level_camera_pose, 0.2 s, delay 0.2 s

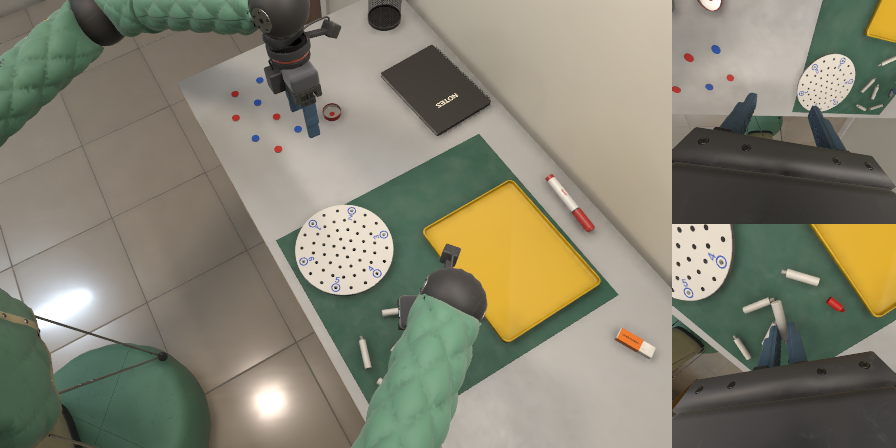R 103 865 246, -5 99 16, 100 5 0, 11. L -98 743 585, 7 98 -20, 44 -21 -87, 72. Camera 934, -5 89 45, 100 6 0
R526716311495599516600505500011 L475686396507598480544479413072

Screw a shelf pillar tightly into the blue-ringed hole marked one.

R506715333487591539599508514000 L473691390515588455535453419047
